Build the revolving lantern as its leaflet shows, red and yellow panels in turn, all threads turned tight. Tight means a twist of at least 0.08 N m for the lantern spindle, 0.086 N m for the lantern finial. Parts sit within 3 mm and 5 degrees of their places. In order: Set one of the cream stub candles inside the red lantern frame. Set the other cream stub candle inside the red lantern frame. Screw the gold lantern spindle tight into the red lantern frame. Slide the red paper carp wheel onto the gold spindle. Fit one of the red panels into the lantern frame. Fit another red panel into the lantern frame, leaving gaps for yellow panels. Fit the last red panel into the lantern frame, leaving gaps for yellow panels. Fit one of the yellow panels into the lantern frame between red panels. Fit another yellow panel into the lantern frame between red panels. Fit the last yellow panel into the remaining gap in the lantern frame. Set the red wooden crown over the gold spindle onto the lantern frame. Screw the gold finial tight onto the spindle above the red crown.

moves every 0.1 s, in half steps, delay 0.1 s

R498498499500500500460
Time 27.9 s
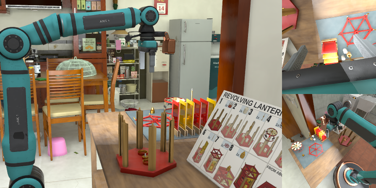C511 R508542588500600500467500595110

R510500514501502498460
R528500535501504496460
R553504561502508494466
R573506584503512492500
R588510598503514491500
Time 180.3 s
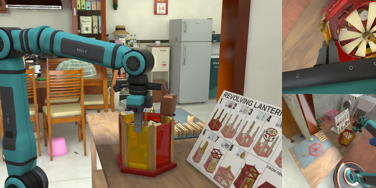C511 R499581494500600500531500595003

R498502501500498500527
hold
R498500501
hold
R499478503
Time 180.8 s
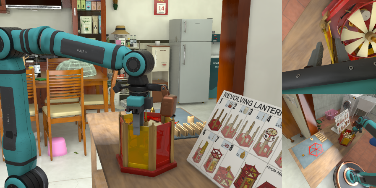C511 R499582494500600500530500595029

R499444503
R500408515
R503376535
R506376567502496499500
R513400603502486499500
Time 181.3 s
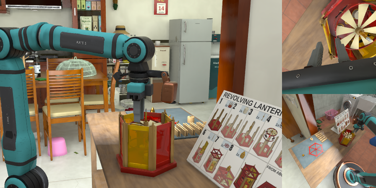C511 R500566498500600500530500595030

R517440635502474499500
R521480656500466500500
R522508666500462500500
R522526669500462500500
R524534668502462500500
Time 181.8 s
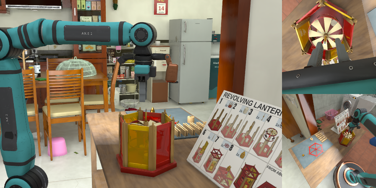C511 R504561526500600499510501599030

R523538669502462500500
R523540669502460500500
R522540668502460500500
R523540669502460500500
R524542668502460500500
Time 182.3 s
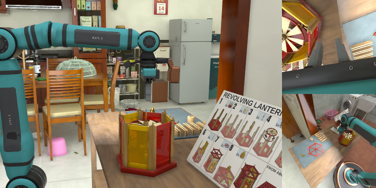C511 R509569557500600499485501599030

R524542668502460500500
R523540669502460498500
R523540668502462499500
R523540668503462499500
R525542668503460499500
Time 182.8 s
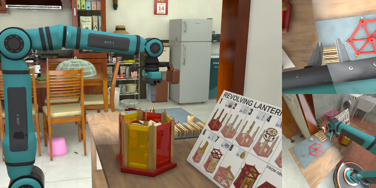C511 R514577589500600499460501592030

R524544668502460501500
R525548667502460501500
R523554664502460501500
R520568652503466499500
R518582635503474500500
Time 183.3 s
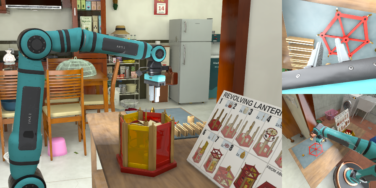C511 R519586620500600499437501578030

R515592605503484500500
R509596572
R506580541
R501550520
hold
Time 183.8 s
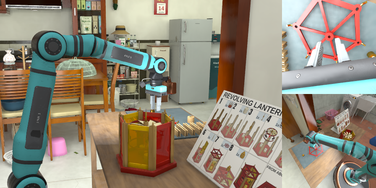C511 R521602635500600500432500573030

hold
R499502499
hold
hold
hold
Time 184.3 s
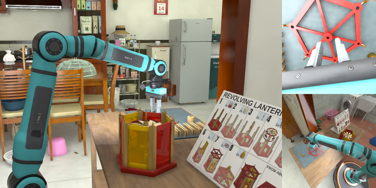C511 R521603635500600500432500573030

hold
R501498496
hold
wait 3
R500522497500500500518
R500546497
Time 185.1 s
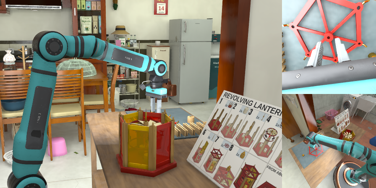C511 R522604635500600500432500573038

R500564497
R499562499
R499542499
R499522499
hold
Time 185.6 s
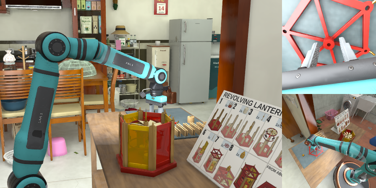C511 R522614635500600500432500573048

hold
hold
hold
R497498497500498500460
R497498497500498500460
R499496499500500500465
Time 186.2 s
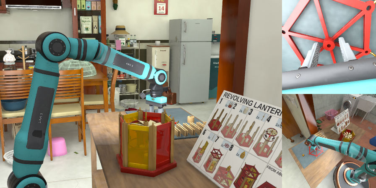C511 R522615635500600500432500573026

R499496499
R499478499
R499448499
R497408494
R498372487
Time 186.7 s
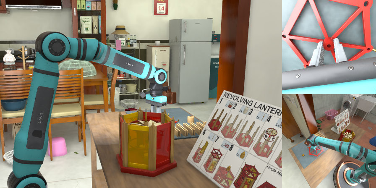C511 R522611635500600500432500573023

R496354469
R492352444
R487364414
R482384387
R481406365
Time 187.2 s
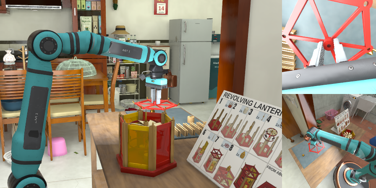C511 R521585626500600500432500573023

R481428351
R479442341499502499500
R479452338
R477456337
R476458337500502500500
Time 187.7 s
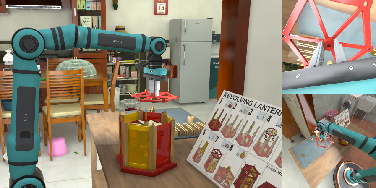C511 R517572598500600501433500574023

R476460337499502501500
R477460335
R478458334497502500500
R478460334
R477458334
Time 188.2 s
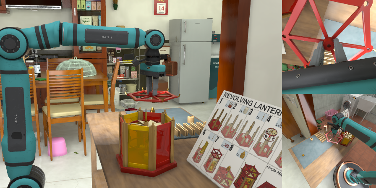C511 R513565567500600501433499575023

R475460336499502499500
R477460334
R476460334
R477468338497502500500
R479484345
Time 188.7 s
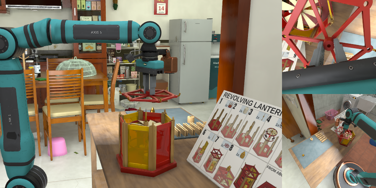C511 R509557535501600501434499575023

R482510372
R487540409
R492548445
R495540475
hold
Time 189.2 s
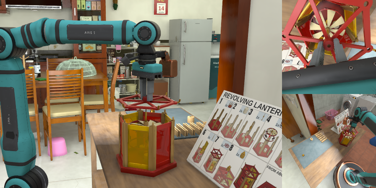C511 R506561515500600500435500576023

hold
hold
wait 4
R497496503
hold
hold
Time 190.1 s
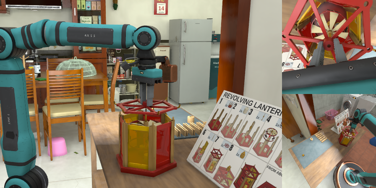C511 R506563514500600500435500576023

R496496505500512500500
R498496506500522500500
R498500506500522500500
R496504505
R498506503
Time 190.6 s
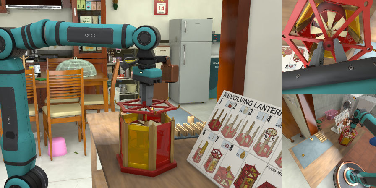C511 R506563515500600500442500582023

R496506502
R499508502
R497510500
R497510500
R497510500
